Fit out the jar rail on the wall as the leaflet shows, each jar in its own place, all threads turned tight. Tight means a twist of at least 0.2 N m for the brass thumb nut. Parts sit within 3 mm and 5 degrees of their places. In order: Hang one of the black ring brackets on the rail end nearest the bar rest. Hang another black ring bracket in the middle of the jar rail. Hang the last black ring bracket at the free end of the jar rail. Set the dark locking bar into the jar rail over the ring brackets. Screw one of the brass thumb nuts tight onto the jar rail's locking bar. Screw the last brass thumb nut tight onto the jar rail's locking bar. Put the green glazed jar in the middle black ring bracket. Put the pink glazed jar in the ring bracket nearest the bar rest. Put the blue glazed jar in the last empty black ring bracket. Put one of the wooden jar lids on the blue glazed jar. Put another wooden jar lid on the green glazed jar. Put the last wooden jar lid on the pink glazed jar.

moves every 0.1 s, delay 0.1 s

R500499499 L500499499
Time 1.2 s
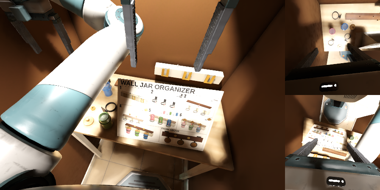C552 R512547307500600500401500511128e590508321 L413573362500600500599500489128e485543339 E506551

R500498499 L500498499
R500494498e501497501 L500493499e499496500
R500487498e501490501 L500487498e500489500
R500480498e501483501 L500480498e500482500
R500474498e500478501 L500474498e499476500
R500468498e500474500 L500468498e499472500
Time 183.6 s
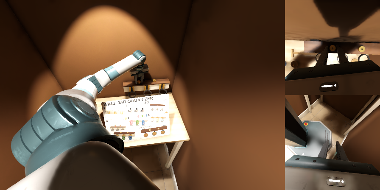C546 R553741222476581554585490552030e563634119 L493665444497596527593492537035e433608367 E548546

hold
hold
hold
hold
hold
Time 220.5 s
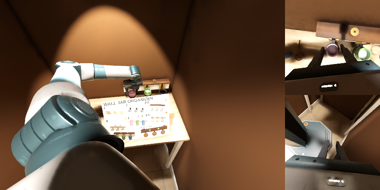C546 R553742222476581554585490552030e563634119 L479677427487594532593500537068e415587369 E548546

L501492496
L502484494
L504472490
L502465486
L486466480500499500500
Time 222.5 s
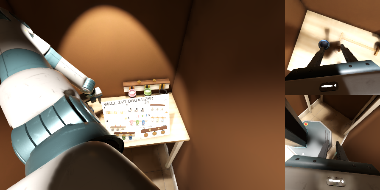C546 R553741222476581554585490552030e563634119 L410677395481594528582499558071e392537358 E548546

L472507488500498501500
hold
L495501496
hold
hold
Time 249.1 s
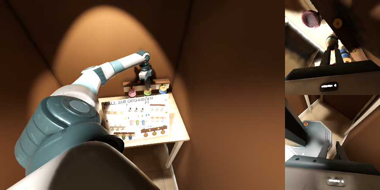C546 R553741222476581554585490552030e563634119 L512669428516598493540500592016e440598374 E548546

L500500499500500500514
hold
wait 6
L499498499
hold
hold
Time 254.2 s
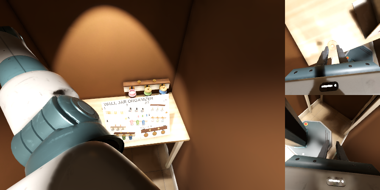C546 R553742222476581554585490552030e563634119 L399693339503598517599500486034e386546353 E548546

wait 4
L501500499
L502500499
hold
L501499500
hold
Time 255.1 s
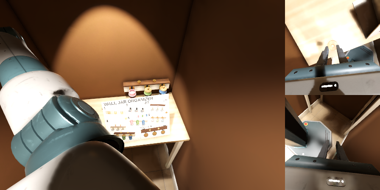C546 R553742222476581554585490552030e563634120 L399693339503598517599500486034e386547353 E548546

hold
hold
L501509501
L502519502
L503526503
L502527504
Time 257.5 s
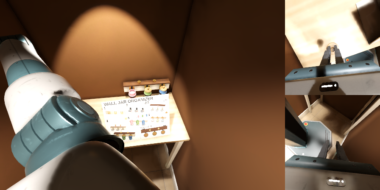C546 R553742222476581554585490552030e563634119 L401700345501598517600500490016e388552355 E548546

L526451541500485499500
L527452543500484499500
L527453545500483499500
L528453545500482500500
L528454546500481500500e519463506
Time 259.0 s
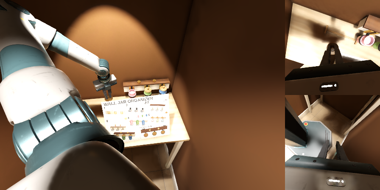C546 R553742222476581554585490552030e563634119 L443660400490599514583501556016e397534361 E548546

L557501539
L557502538501499500500
L555503537
L553504535
L546506529
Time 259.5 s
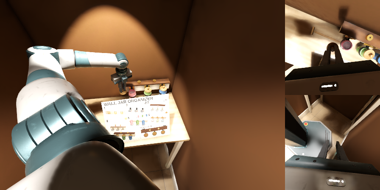C546 R553741222476581554585490552030e563634119 L465661416490599513580500560016e402573365 E548546

L538506522
L524504514
hold
hold
hold
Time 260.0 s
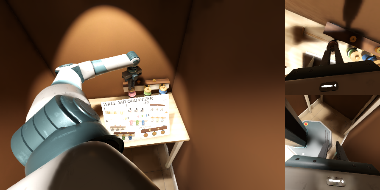C546 R553742221476581554585490552030e563634119 L479663425490599514580500560016e416591368 E548546

hold
hold
L500505499
L499509499
L499512498
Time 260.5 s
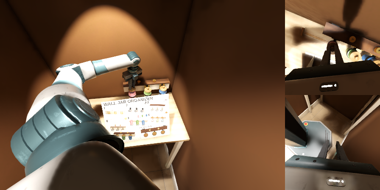C546 R553742222476581554585490552030e563634119 L479664426490598514580500560016e416591368 E548546

L499511498
L499510499
L499508499
hold
L500502499
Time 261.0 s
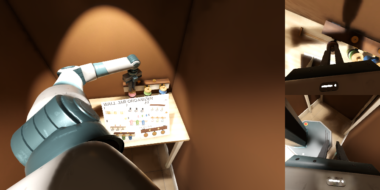C546 R553742222476581554585490552030e563634119 L479669426490598514580500560016e417593368 E548546

hold
L500499499
hold
hold
L500499499500500500514
hold
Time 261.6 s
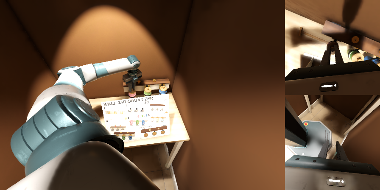C546 R553742222476581554585490552030e563634119 L479669426490598514580500560018e417594368 E548546

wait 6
L499498498
hold
hold
hold
L500492498
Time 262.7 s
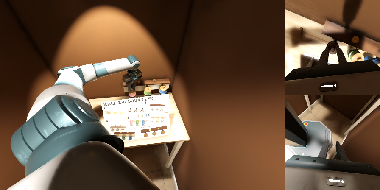C546 R553742222476581554585490552030e563634119 L479669426490598514580500560030e417593367 E548546

L501485497
L503474495
L506467493500501500505e498486505
L517465489501505500500e505490507
L529467485501510501520e513497508
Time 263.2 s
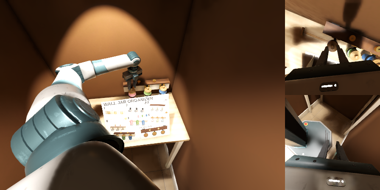C546 R553741222476581554585490552030e563634119 L480661424490598514581500559035e416591368 E548546

L538471483502516502500
L541473482503520502519
L542475482503522502500
L541475481503523501506
L542474481504524501500
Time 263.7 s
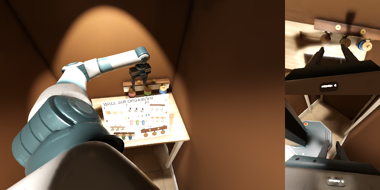C546 R553741222476581554585490552030e563634119 L495651418491598520592500539080e422591371 E548546

L543473481504523501500
L540475482503518501500
L534478484502513500500
L522485489501507500500
L511491493
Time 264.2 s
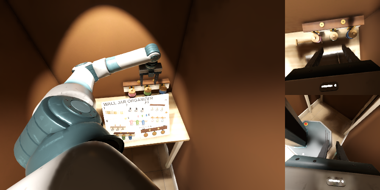C546 R553741222476581554585490552030e563634119 L510641411497597526599500513080e431593374 E548546

hold
hold
L500499499
hold
hold
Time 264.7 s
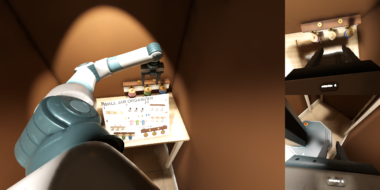C546 R553741222476581554585490552030e563634119 L512640410497597526599500512080e434593375 E548546

hold
hold
hold
hold
hold
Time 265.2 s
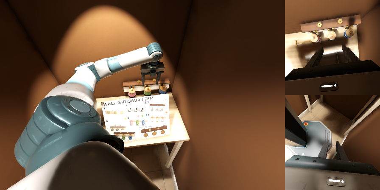C546 R553741222476581554585490552030e563634119 L512640411497597526599500512080e434593375 E548546

done
